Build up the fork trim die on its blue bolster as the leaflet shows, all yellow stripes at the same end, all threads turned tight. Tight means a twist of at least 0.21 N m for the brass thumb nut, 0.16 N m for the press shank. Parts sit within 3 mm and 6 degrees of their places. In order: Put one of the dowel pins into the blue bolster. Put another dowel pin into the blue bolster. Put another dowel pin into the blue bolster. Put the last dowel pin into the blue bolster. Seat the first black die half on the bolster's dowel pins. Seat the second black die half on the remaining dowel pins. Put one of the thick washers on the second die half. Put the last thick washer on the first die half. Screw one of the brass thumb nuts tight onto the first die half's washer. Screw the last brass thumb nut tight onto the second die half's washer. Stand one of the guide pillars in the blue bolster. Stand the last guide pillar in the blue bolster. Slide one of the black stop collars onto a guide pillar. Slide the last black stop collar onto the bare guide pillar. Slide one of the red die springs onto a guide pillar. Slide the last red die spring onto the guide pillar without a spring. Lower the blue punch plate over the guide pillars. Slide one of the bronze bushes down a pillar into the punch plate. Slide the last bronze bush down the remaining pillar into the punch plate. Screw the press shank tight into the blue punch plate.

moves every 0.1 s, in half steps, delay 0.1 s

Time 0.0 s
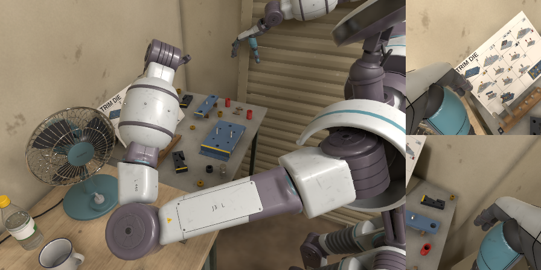C539 R550642586500600500421500562119t521486652i530630654m506630655e675553536 L449629446499600500579501439119t521513652i530370654m506370654e460636333

hold
R500490500 L500490500
R500470500502500502500e510492499 L502470498502500502500e509496513
R500446500e514476498 L502448498e516484518
R502430498502500502500e511458495 L504432498502500502500e520468518
R504438498e505452493 L504438498e520462516
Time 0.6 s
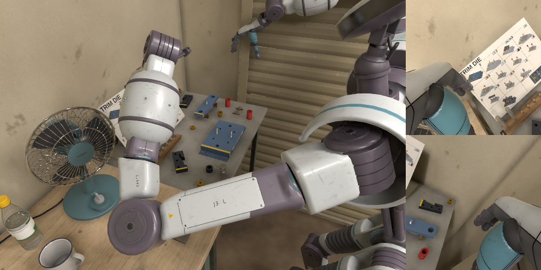C539 R550632586499600501421499562119t521486652i530630654m506630655e677548535 L450618446498600502579503439119t521513652i530370654m506370654e462632336

R502446498e501450490 L500446498500500502500e521462510
R498456500e497450490 L500456502e524464505
R498464500e493450489 L498464502500500500500e528468503
R498478500e487454490 L498478502498500498500e532474502
R500502502498500498500e481466494 L498502502e532490500
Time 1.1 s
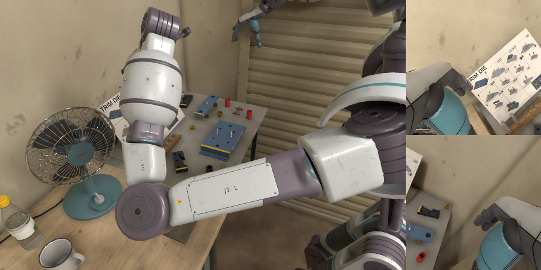C539 R550620586499600501421499562119t521486652i530630654m506630655e676535533 L450606446498600501579502439119t521513652i530370654m506370654e469623338

R500520502e484490502 L498520502496500498500e522508501
hold
hold
hold
R502492498
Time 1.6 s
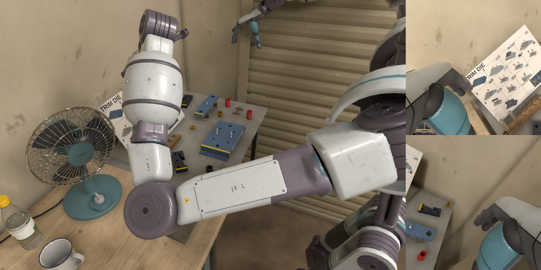C539 R550623586500600500421500562119t521486652i530630654m506630655e674534533 L449609446499600500579500438119t521514652i530370654m506370654e471624339

Rm500499500
Ri497500500m500482500
Ri494500500m500450485
Ri493500499m502434457
Ri495500499m503448443
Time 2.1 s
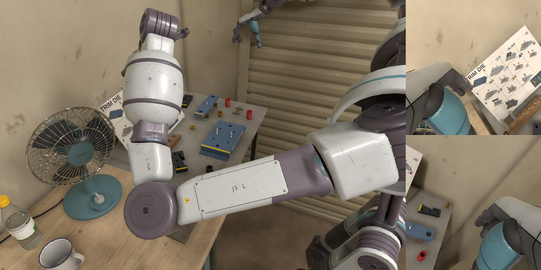C539 R550623586500600500421500562091t521486652i523629653m507568625e674534533 L449609446499600500579500439119t521514652i530370654m506370654e471624339

Rm503476457
hold
Rm500498494
hold
Rt500501500i499495501 Lt500499500i500501500m500501500
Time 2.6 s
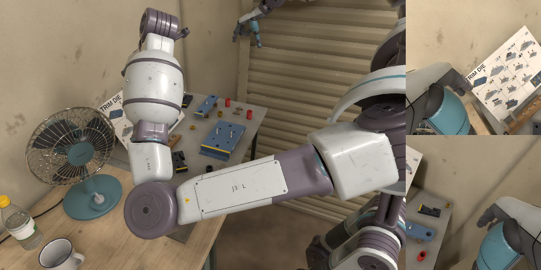C539 R550623586500600500421500562085t521486652i522629653m508554594e674534533 L450609446499600500579501439119t521514652i530370654m506370654e471624339

R495500489t500504501i499489502 L504510498498500496500t500496501i500504501m500504500e497494490
R489500471t500507501i500486502 L511524493497500492500t500493501i500507501m500508500e495484475
R484498450t500509501i500487501 L520544482494502485500t500491501i500509501m500510500e495478457
R477496435t500510500i500489500 L529558475490504479500t500490500i500510500m500511500e498482451
R469496418t500510500i500490500 L546576467489504475500t500490500i500510500m500510500e501484442
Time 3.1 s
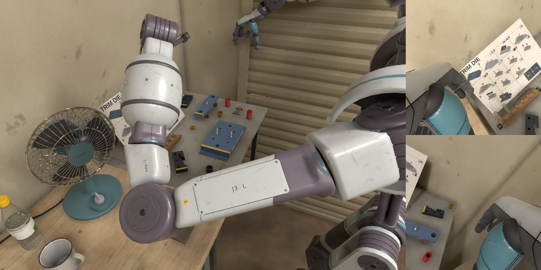C539 R547623577500600500421500562065t522497653i521611655m508554593e672530532 L454617443509599495578490438101t522503653i530382655m506381654e471621331

R465500403t500511500i500489500 L563592461488504468500t500490500i500510500m500511500e509502441
R464502395t500511500i500489500 L576598456490504467500t500489500i500510500m500511500e516526446
R464500395t500511500i500489500 L586594456492504467500t500489500i500510500m500511500
R464502395t500511500i501489500 L594592455494504467500t500489500i500510500m500511500
R462496395t500511500i501489500 L598584457496504469500t500490500i500511500m500511500
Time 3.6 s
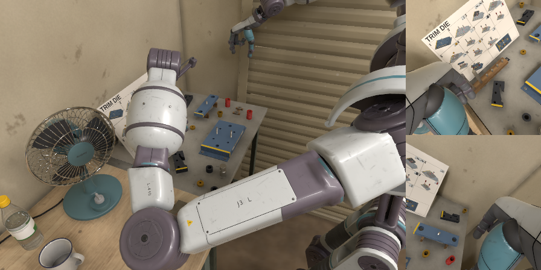C539 R537623551500600501422500562040t522514653i522594655m508554593e664522528 L475641432535593486569465437068t522487653i530398655m506398654e475627317

R464500395t500511500i501489500 L602580457498504470500t500490500i500511500m500511500
R464504395t500510500i501489500e451478492 L604580458499502470500t500491500i500506500m500506500
R462504395t500510500i501495500e455500505 L607576460503500470500t500492500i500505500m500505500
R462502395t500510500i501496500e453508509 L611576463505500472500t500498500i500504500m500504500
R466508397t500510500i500498500e448520516 L613576465507498473500t500497500
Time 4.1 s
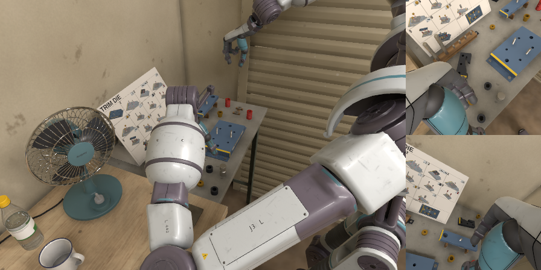C539 R528624524500600501422500562017t522529653i524581655m508554593e651518528 L503662422556581485557449435044t522474653i530410655m506410654e485638302

R463502399t500503499i500494499m500500499 L613570467509496473500t500497499i500504499
R468504408t500499500i499500500 L614572469511494473500t500501500i500501500
R471506420t500501500i500501500 L614574471513492473500t499500500
R478506443t500504499i500497499 L614576473515488476500
R488508464t501515497i502485496m500500497 L615578477517484476500t500499500
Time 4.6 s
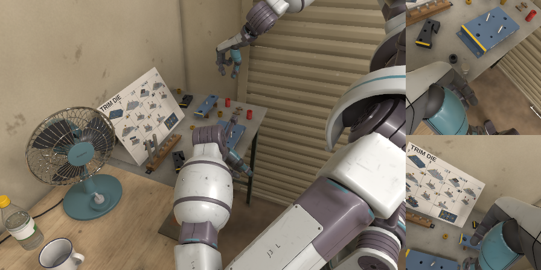C539 R519624502500600501421499562011t522534653i523578654m508554592e635516525 L533680414574568496548444433041t521473653i530412655m506412654e500645284

R496506485t500501500i500501500m500500501 L613582483519480478500
R500504496t500500501i500502501m500500501 L606584486521476478500
Rt499495502i498509503e520578551 L596590487520472480500e574506432
Ri499504501 L586594490522468484500e578508439
L573602492522466486500e593522442
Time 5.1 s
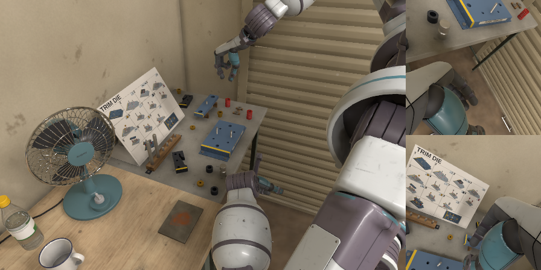C539 R519625500500600500422500562009t521537653i523578655m508554593e636525531 L562705412582550526553447434041t521473653i530412655m506412654e519649267

L559604495521462490500e613536449
L544604489517460492500e624542456
L529590489515466496500e617538467
L517574492510472499500e601532478
L506556497506478501500e582524485
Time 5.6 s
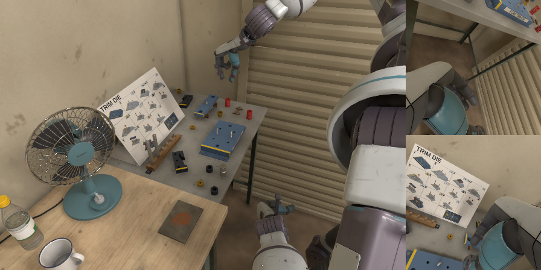C539 R519625500500600501421499562009t521537653i523579655m508554593e636525531 L569725411575541552566452443040t521473653i530412655m506412654e545658258

L506544497504482500500e565520492
L500524498e541512495
Le518506498
hold
hold
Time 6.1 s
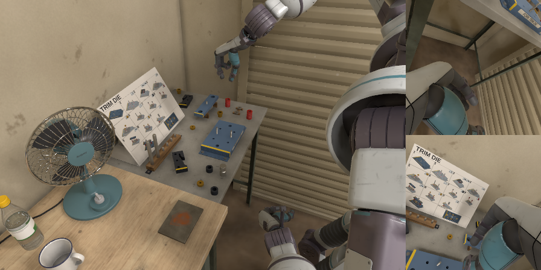C539 R519625500500600500421500562009t521537653i523579655m508554593e636525531 L570731411570540559571453447040t521473653i530412655m506412654e554660256

hold
hold
B502502505
B505507518
B510514536
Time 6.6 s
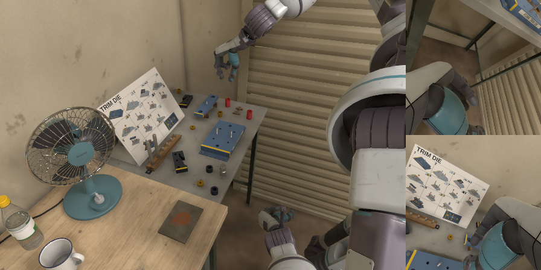C539 R516625498499600500420499560009t521537653i523579655m508554593e632526531 L569731410569541560572453449040t521473653i530412655m506412654e555660255

B515520552
R489502495500500498500 B519525563
B520528568
B520528568
B518525562
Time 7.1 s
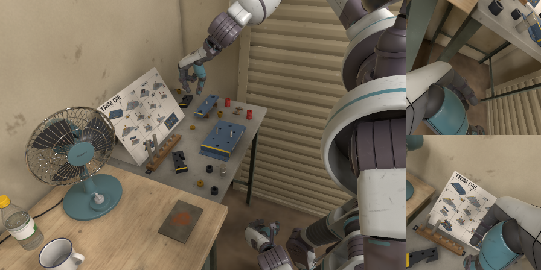C539 R477626467501600500409501542009t521537653i523579655m508554593e584525525 L548731393555540573581452466040t521473653i530412655m506412654e569660239

B514520551
B510513535
B505506517
hold
hold
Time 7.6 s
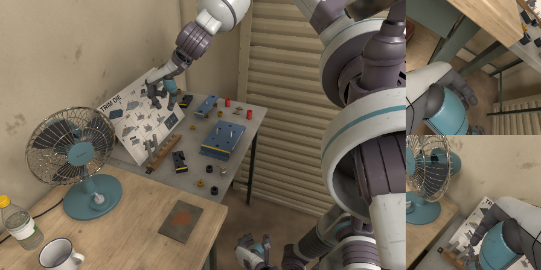C539 R462625449501600501405500531009t521537653i523579655m508554593e561525518 L540731383546540579584453475040t521473653i530412655m506412654e578660232

hold
L500500500
hold
hold
hold
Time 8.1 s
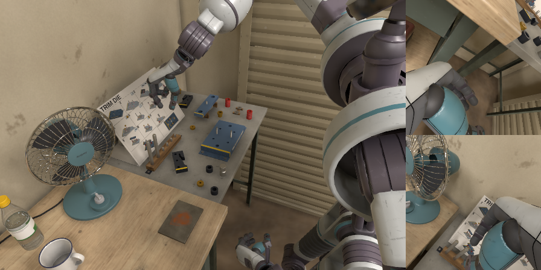C539 R462625449500600500405500532009t521537653i523579655m508554593e562525519 L541731383546540579584453475040t521473653i530412655m506412654e578661232

hold
R501502510
R500508518500498500500
R498530534500496500500
R498554548500494502500
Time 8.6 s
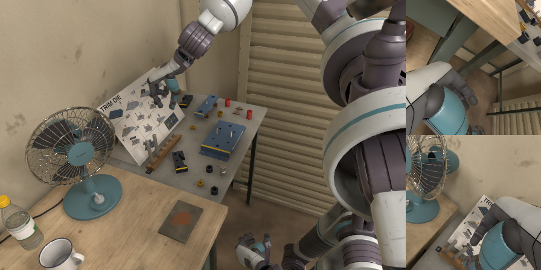C539 R462628453500600500405500530009t521537653i523579655m508554593e563527521 L541731383546540579584453475040t521473653i530412655m506412654e578661232

R499574560500492502500
R498582566500492502500
R498586566500494502500
R497586562500494502500e516564534
R497586560500492502500
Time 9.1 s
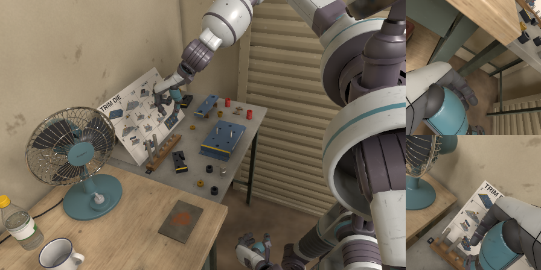C539 R462649469499600500403499524009t521537653i523579655m508554593e567542529 L541731383546540579584453475040t521473653i530412655m506412654e578661232

R499586564500492502500
R498584566500494502500
R498586566500494502500
R498588566500492502500e499532508
R498584566500492504500e497528506
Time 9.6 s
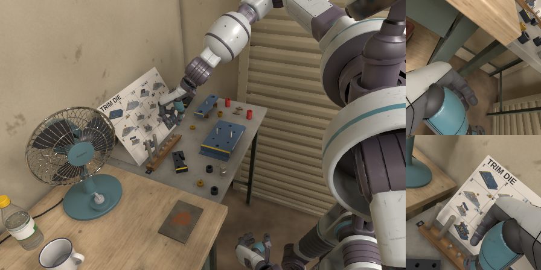C539 R461674488498600500401498516009t521537653i523579655m508554593e570554534 L541731383546540579584453475040t521473653i530412655m506412654e578661232

R496578568500492504500e501536508
R498578568500492502500e505548513
R499562564500494502500
R499550556500494502500
R499530540
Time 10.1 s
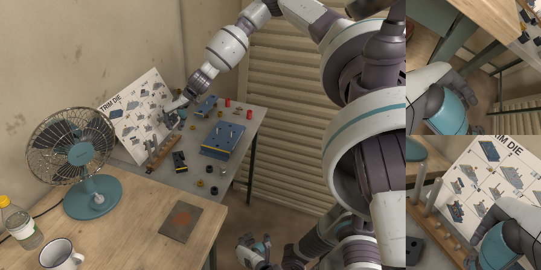C539 R461689503497600500401497510009t521537653i523579655m508554593e570562536 L541731383546540579584453475040t521473653i530412655m506412654e578661232

R499516526
hold
R500502504
hold
hold
R496504496500498500500t500502500
